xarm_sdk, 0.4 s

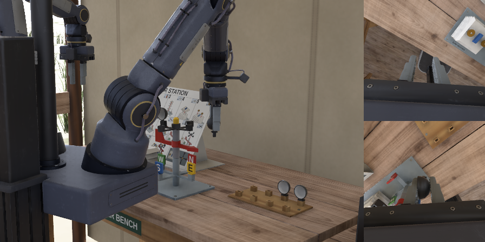R 423 -232 213, 0 -1 -100, -72 -69 0, 20. L 403 299 315, -1 0 -100, 21 -98 0, 31. Base. Camera -960 -997 533, 83 53 -19, 54 -84 0
right.set_servo_cartesian([423.1, -232.1, 213.4, 179.8, -0.3, -46.0])
right.set_gripper_position(151)
left.set_servo_cartesian([402.6, 298.8, 315.5, -179.9, 0.3, 11.8])
left.set_gripper_position(236)
base.move(0.0, 0.0, 0.0)

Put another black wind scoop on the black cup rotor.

right.set_servo_cartesian([401.8, -180.3, 256.2, 179.9, -0.1, -87.7])
right.set_gripper_position(0)
left.set_servo_cartesian([402.5, 298.7, 315.6, -179.9, 0.3, 11.8])
base.move(0.1, 0.2, 0.0)
